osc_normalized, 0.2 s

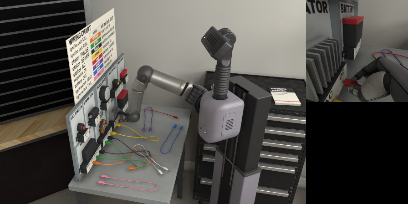R 346 -563 57, 49 -51 -71, -72 -70 0, 0, tips 11 31 103, 13 49 105, 6 37 53, -8 36 47. Base. Camera 836 1043 1122, -35 -80 -49, -91 40 -1

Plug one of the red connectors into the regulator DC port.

[0.011, -0.007, 0.001, -0.010, 0.004, -0.010, 1.00, 0.012, -0.003, 0.003, 0.000, 0.000, 0.000, 0.000, 0.000, 0.000, 0.000, 0.000, 0.000, 0.000, 0.000, 0.000]
